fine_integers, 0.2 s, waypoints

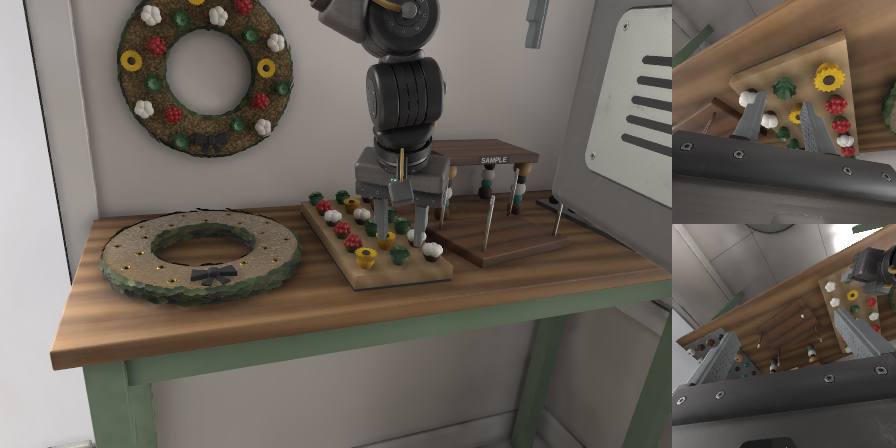R 457 -15 334, 0 0 -100, 0 100 0, 110. L 491 168 72, 31 -15 -94, 42 91 0, 40. Camera -120 323 328, 92 -10 -37, -8 -100 5
45711,-1451,33385,-2,31415,-10,11000,49125,16845,7241,6025,27291,-1099,4020

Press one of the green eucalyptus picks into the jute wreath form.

45690,-1410,33396,-2,31412,-13,11000,49098,16904,7280,6019,27285,-1114,4020
